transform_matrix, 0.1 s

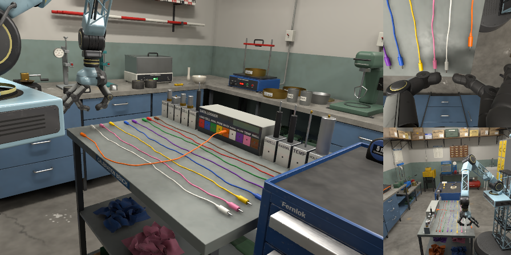R 539 377 932, -2 0 -100, -98 20 2, 22, tips 0 -24 157, 30 124 157, 0 22 160, -30 124 157. Base. Camera -106 -686 1242, 74 61 -29, 65 -76 6
matrix: -0.202 -0.979 -0.025 0.539 -0.979 0.202 0.002 0.377 0.003 0.025 -1.000 0.932; gripper: 0.022; thumb: 0.000 -0.024 0.157; index: 0.030 0.124 0.157; middle: 0.000 0.022 0.160; ring: -0.030 0.124 0.157
base: 0.000 0.000 0.000

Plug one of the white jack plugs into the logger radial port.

matrix: -0.237 -0.971 -0.025 0.538 -0.971 0.237 0.003 0.374 0.003 0.025 -1.000 0.917; gripper: 0.023; thumb: 0.000 -0.024 0.158; middle: 0.000 0.021 0.160
